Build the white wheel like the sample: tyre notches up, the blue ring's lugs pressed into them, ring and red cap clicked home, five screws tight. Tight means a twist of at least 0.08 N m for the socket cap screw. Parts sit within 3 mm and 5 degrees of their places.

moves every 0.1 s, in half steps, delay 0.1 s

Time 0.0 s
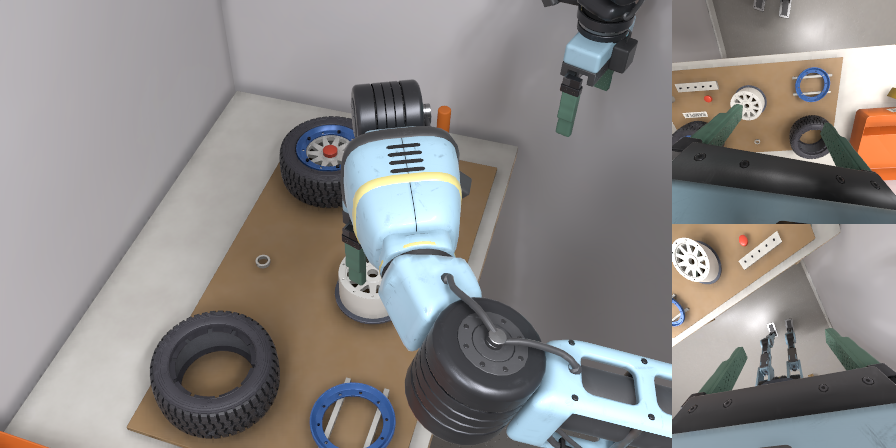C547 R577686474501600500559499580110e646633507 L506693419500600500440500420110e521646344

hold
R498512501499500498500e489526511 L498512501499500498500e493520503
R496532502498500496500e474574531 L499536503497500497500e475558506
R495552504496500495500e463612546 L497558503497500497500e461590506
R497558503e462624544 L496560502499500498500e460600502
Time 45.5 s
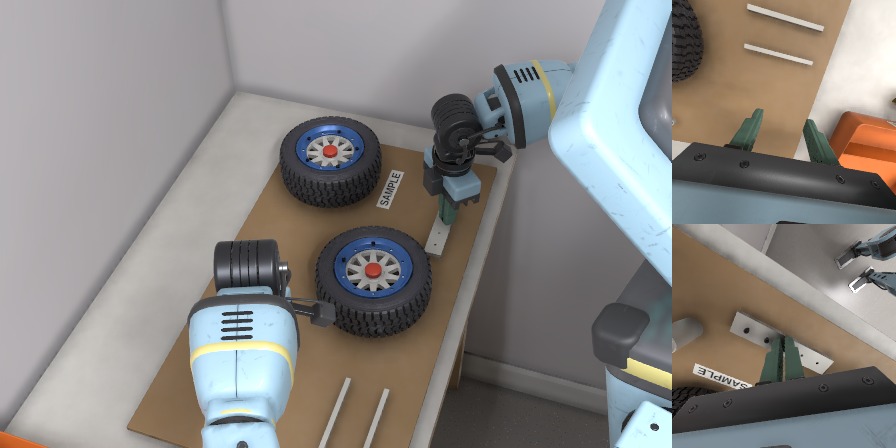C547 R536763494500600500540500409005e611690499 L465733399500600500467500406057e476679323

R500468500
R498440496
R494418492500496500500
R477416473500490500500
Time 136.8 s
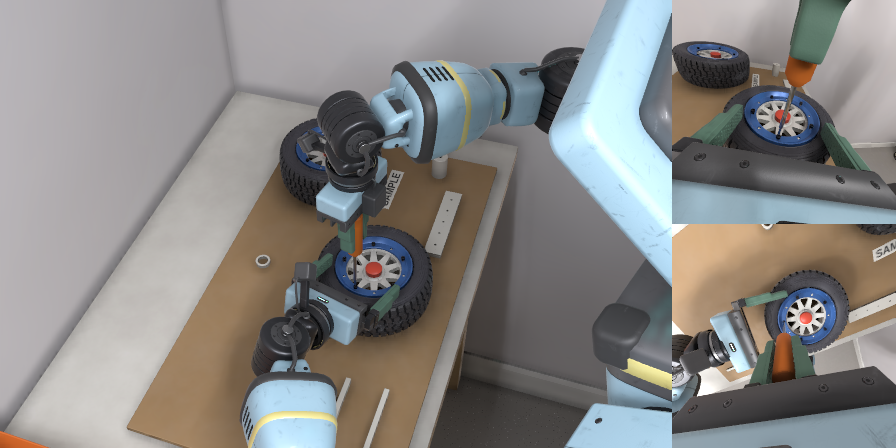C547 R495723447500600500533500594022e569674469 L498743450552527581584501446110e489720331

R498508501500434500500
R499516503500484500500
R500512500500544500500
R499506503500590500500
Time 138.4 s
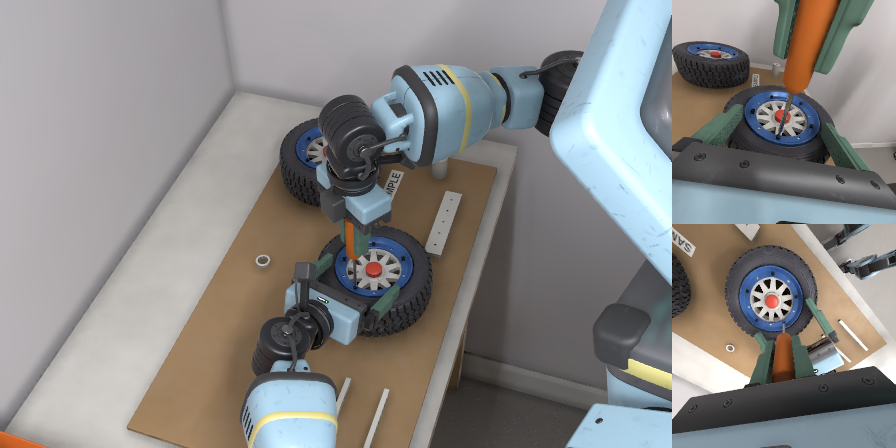C547 R496725447500600500541500409022e569675469 L498743450552526581584501446110e489720331

R498506501500614500500
R498506501500614500500
R498506501500612500500
R498506501500614500500
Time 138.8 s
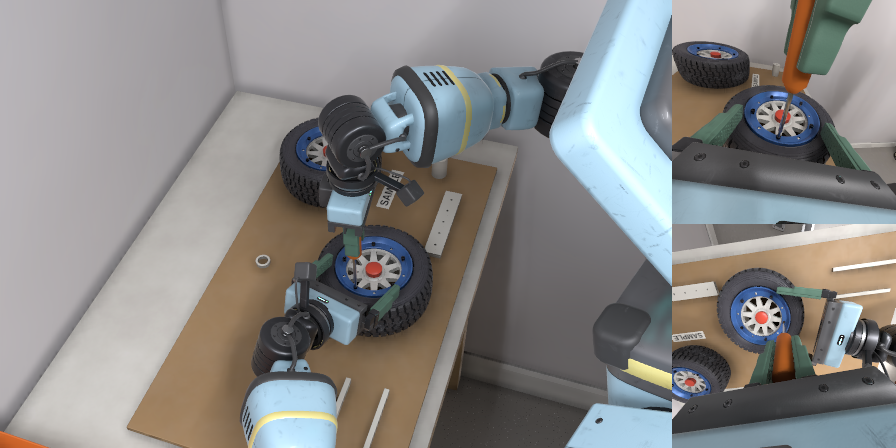C547 R496725447500600500458500409022e569676469 L498743450552527581584501446110e489720331

R499506503500616500500
R499506503500616500500
R499506503500616500500
R499506503500616500500e499514498
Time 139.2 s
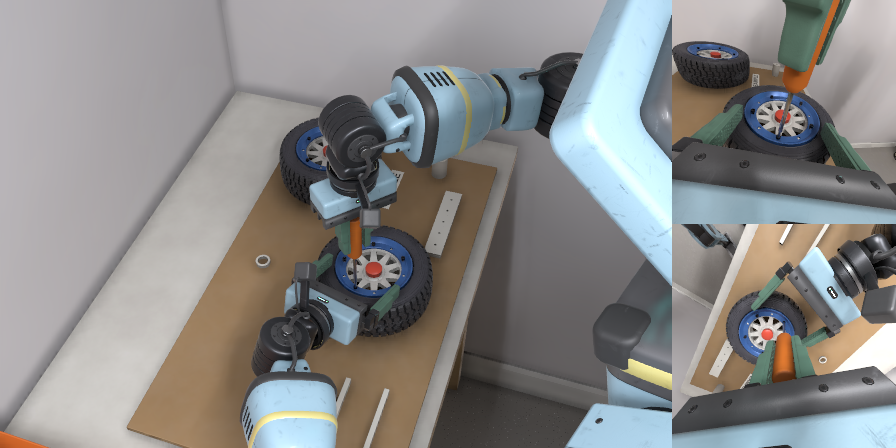C547 R496725447500600500404500474022e569676469 L498743450552527581584501446110e489720331

R499506503500616500500
R497506503499616498500
R497506503499610498500
R499506503500570500500
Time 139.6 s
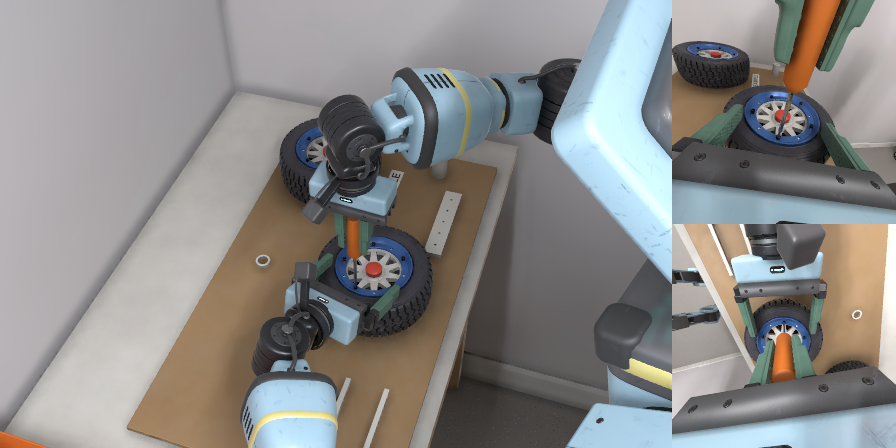C547 R495725447500600499417501555022e569678468 L498743450552527581584501446110e489720331

hold
hold
R498506501502502499500
hold
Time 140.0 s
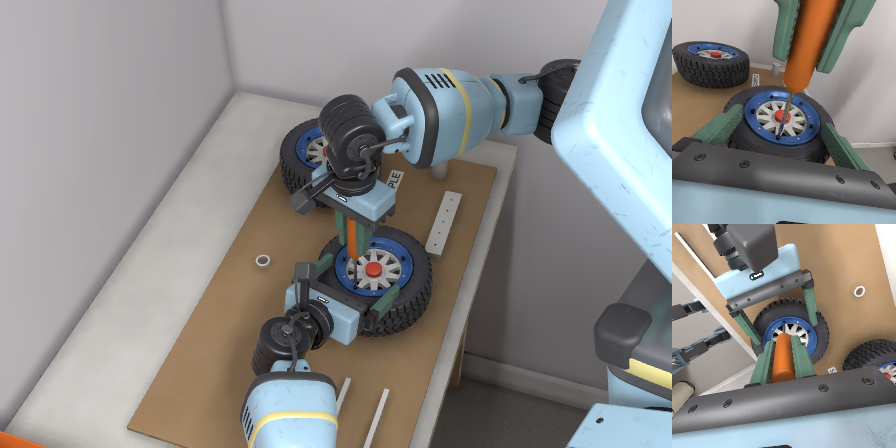C547 R495725447500600500423500564022e569678469 L498743450552527581584501446110e489720331

hold
R499498503500490500500
R499492503500472500500
R499490503501438502500
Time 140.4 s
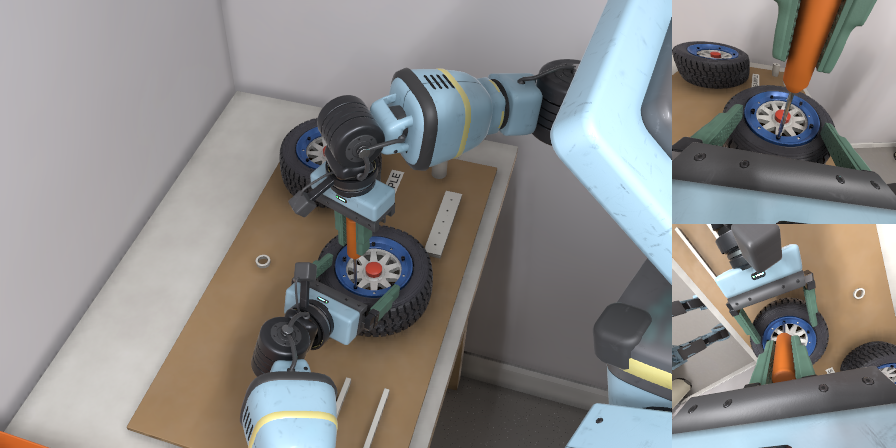C547 R495724447500600500413500550022e569677468 L498743450552526581584501446110e489720331

R501494502501404502500
R500500500500388500500
R500502500500386500500
R500502500500386500500
